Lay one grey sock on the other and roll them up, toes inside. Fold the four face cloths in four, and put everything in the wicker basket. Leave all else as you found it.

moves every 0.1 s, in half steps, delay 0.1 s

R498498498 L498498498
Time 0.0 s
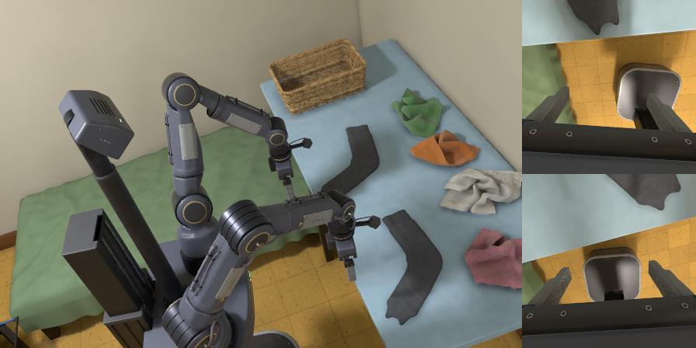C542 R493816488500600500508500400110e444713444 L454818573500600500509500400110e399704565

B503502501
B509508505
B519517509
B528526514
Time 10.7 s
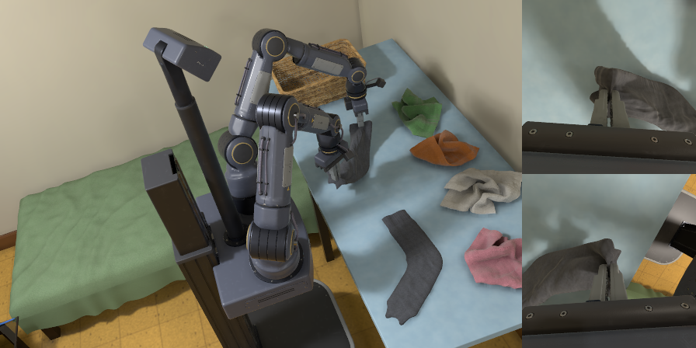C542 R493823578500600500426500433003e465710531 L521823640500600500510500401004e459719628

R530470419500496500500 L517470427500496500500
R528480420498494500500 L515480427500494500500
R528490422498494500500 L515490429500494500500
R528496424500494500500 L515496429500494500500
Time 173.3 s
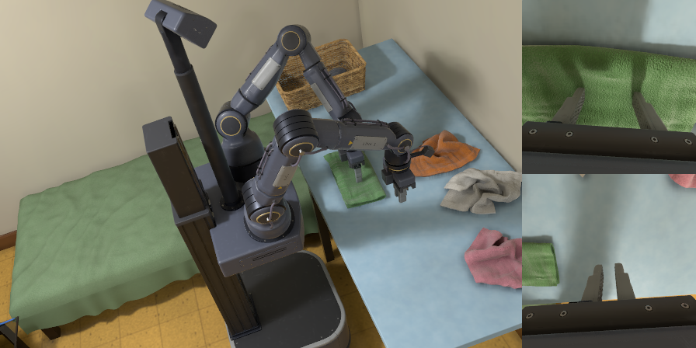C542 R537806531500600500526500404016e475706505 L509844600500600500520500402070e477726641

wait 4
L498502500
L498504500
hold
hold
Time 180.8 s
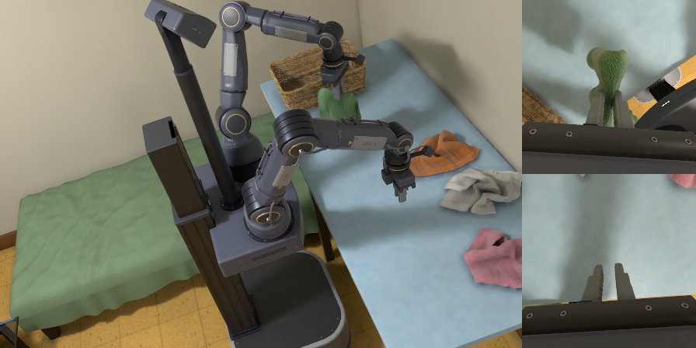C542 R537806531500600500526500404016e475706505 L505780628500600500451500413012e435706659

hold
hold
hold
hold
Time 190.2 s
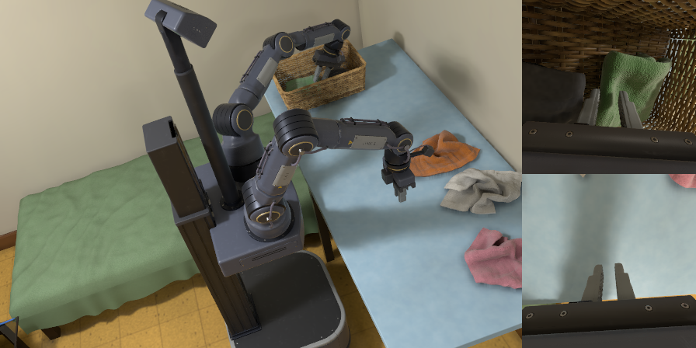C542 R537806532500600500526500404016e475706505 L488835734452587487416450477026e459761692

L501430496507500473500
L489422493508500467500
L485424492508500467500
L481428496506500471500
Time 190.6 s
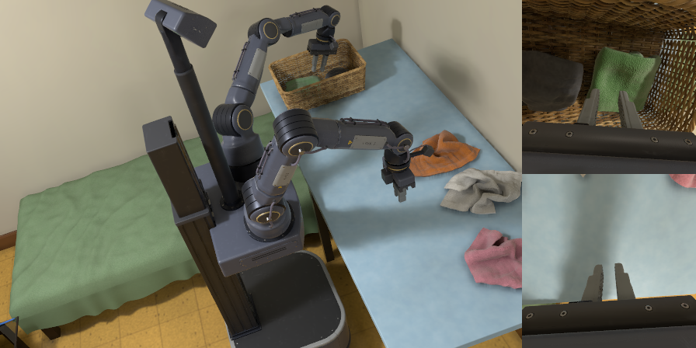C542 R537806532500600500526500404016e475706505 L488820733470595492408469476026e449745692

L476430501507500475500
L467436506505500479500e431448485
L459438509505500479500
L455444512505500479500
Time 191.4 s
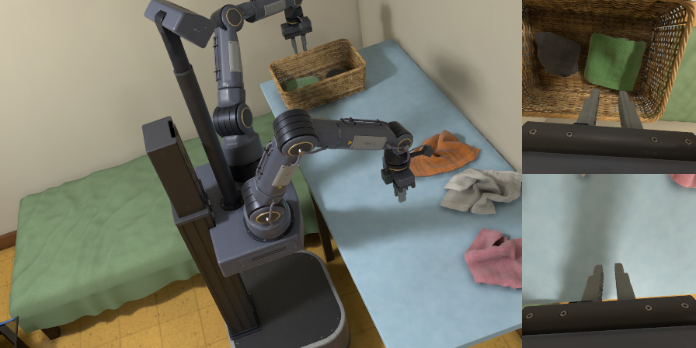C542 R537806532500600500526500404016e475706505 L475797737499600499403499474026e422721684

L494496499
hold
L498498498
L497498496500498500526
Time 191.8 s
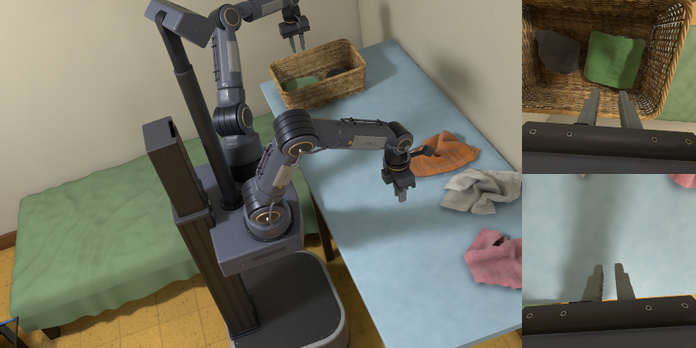C542 R537806532500600500526500404016e475706505 L474797737500600500403500475026e420720683

L502496488500494500500
R497500496 L509496475500488500500
R497500492 L515494460500480500500
R497498490500502498500 L519494445500474500500
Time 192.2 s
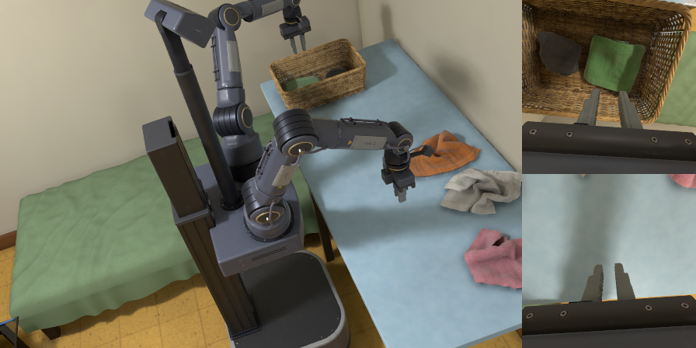C542 R537806531500600500526500404016e475706505 L475796733500600500405500468033e420719681

R497498490 L524492434500468500500
R497500490500502500500 L529492426500464500500
R497500490 L530492423500462500500
R497500490500502500500 L529492426500462500500
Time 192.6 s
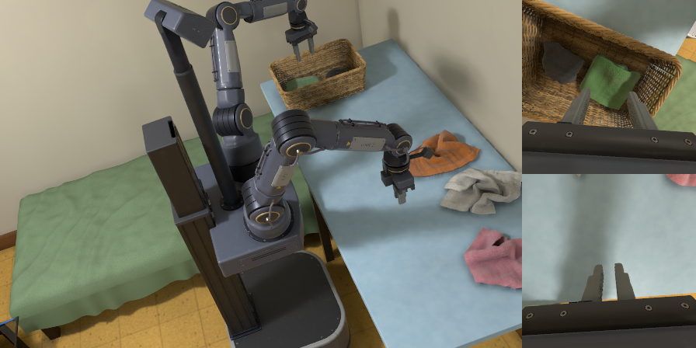C542 R536806530500600500525500403016e474706504 L481795720500600500415500447052e420714676

R497498490 L529494428500460500500
R497498490500502500500 L529494430500460500500
R497500490 L529496430498462500500
R497500490500502500500 L529496432498462500500
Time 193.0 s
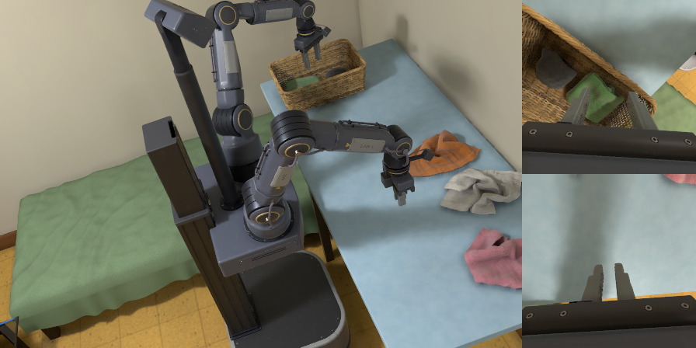C542 R536806528500600500524500403016e474706504 L487794705500600500434500425052e421710671

R497498490500502500500 L530496434500462500500
R497498490500502500500 L530498438500462500500
R497500490500502500500 L528498440500462500500
R497500490500502500500 L528500440500462500500
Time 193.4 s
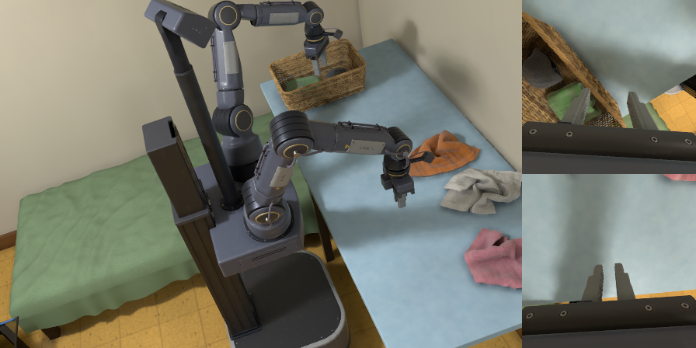C542 R536806526500600500523500403016e473706503 L494794691500600500458500409052e423709668

R497498490502502500500 L528500440500462500500
R497498490502502500500 L528502440500462500500
R497498492500502500500 L529502444500462498500
R497498492 L529502444500460498500
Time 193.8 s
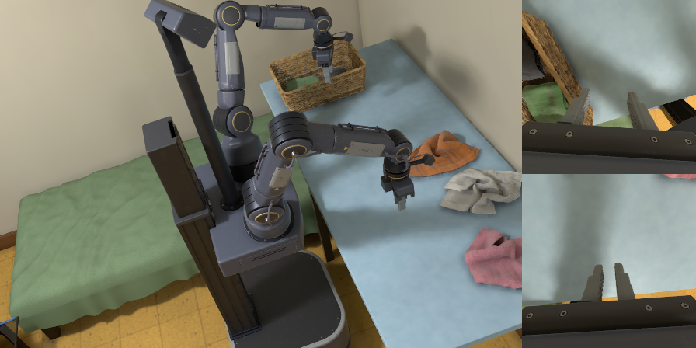C542 R535806524500600500521500402016e472706503 L500794678500600500484500401052e427709666

R497498492500502500500 L529504444498460500500
R497500490 L527504448498462500500
R497500490500502500500 L529504448500462500500e530508500
R495498491500502500500 L527504448500462500500
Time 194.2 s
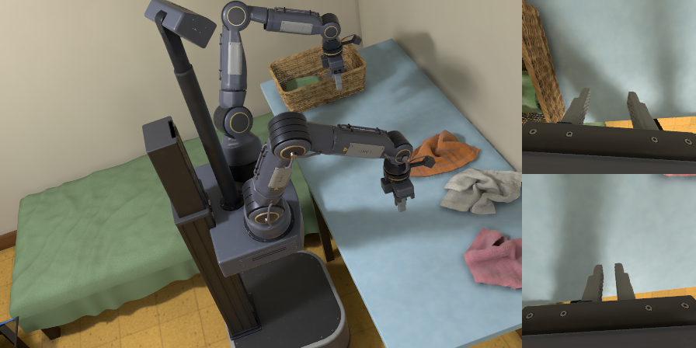C542 R535806522500600500520500402016e472705502 L507795667500600500514500401052e433709665

R495498493500502500500 L527506448500462500500
R497500492500502500500 L530506450500462500500
R497500490500502500500 L530506452500462498500
R497498490500502500500 L528508450500462498500
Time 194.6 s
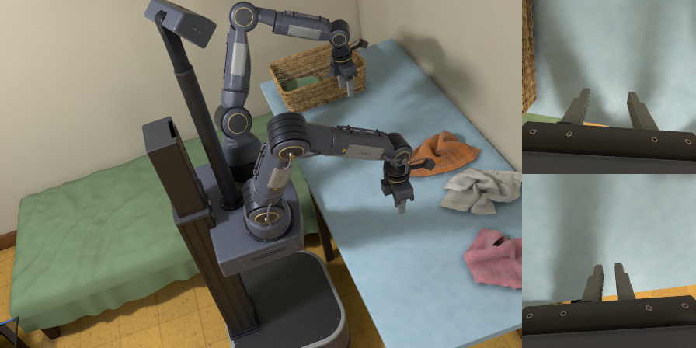C542 R535806521500600500518500402016e471705502 L514797655500600500541500409052e440710663

R495498493500502498500 L526508450500462500500
R497498492 L528508452500462500500
R497498490500502500500 L530508452500462500500
R497498490 L530508452500462500500
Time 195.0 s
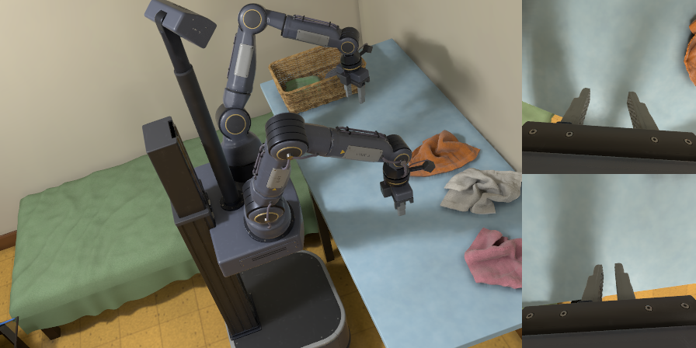C542 R534806519501600500517500401016e470705501 L520799645500600500565500424052e447712660

R497500490500502500500 L528508452500462500500
R497500492500502500500 L528508452500462498500
R495498493500502500500 L528508452500462498500
R495498493500502500500 L528506452500462500500
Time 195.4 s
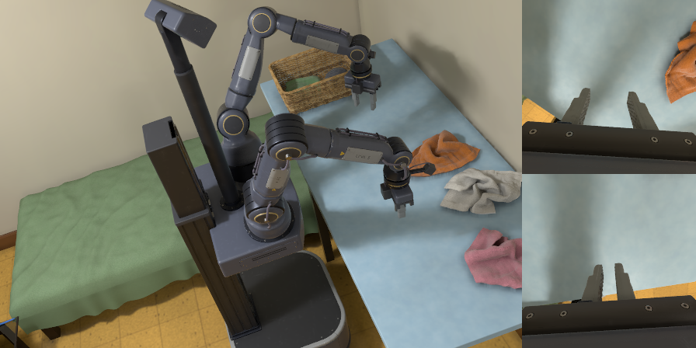C542 R534806517500600500515500401016e469705501 L527801633500600500585500448052e457714653

R497498492500502500500 L528508454500462500500
R497498492500502500500 L528508454500462498500
R497498492 L528510454500462498500
R495500493500502500500 L528510452500462500500
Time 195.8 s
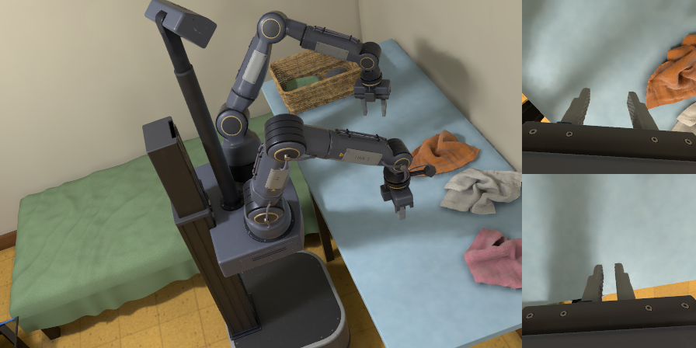C542 R534806515500600500514500401016e469705501 L533803624500600500596500471052e462715648

R497500492 L528510454500462500500e537520471
R497498492500502500500 L528510454500462500500
R497498492 L528512456500462498500
R495498491500502500500 L528512456500462498500
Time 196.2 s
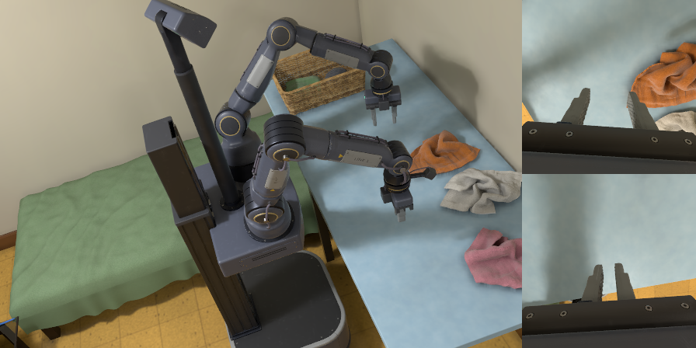C542 R533806514500600500513500401016e469705500 L540805614500600500600500499052e470719641

R495498493 L529512458500462500500
R495498493500502500500 L528512456500462500500
R497498492 L528514456500462500500
R497498492500502498500 L528514456500462498500
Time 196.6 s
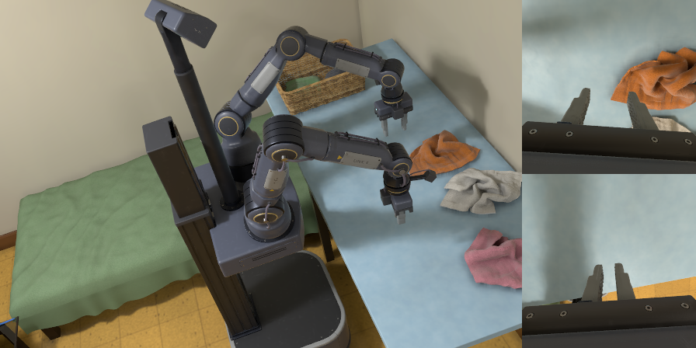C542 R533806512500600500512500401016e468705500 L546808605500600500596500527052e476724632

R497498492500504498500 L529514460500464498500
R495498493 L527514458500464500500
R495498495 L525514462500466500500
R495498495 L522512469500470498500
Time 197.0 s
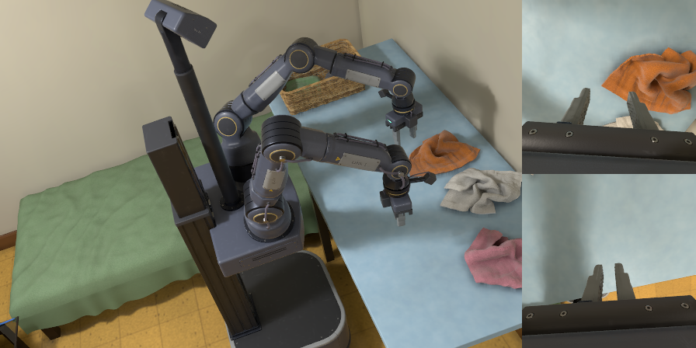C542 R533806510501600500510500400016e467704500 L553812595499600500585501552052e482730623

R497498496498502500500 L515508478500478498500
R498498498 L510504485500484500500
hold
L500500498
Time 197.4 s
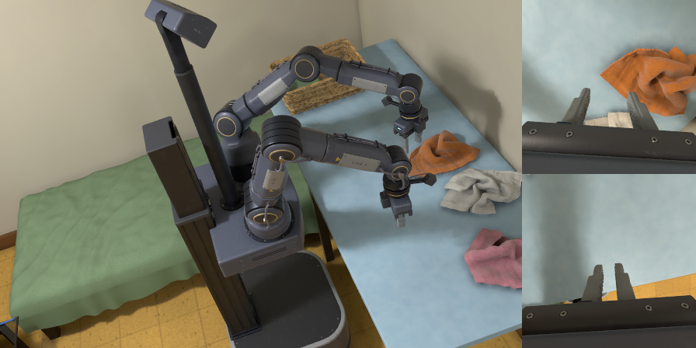C542 R532806509501600500509500400016e467704500 L556813591500600500576500565052e485735617

hold
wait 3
L497498504
hold
L497498504
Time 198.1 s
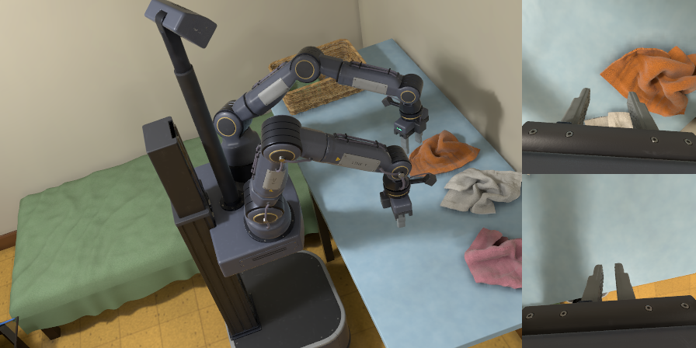C542 R532806509501600500509500400016e467704500 L556813591500600500576500565052e485735617

hold
hold
hold
L498514500500498498500
L500532498
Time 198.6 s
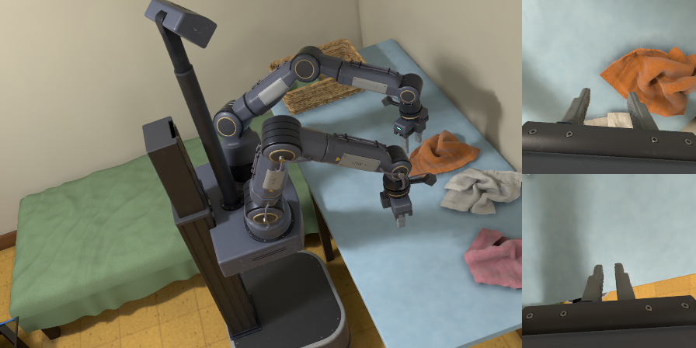C542 R532806509501600500509500400016e467704500 L556814591500600500576500565052e485735617

L501552496502498498500
L503564496502498498500
L501572496502498498500
L502572498502498498500
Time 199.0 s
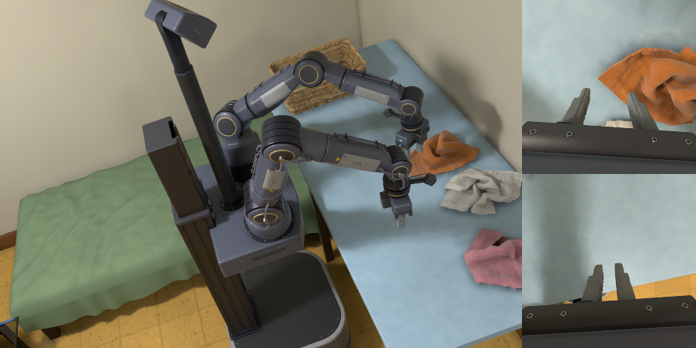C542 R532806509501600500509500400016e467704500 L557826590501600501575499566052e487739615

L500572500502498498500e518538498
L500570500502498498500
L498554500
L498540500
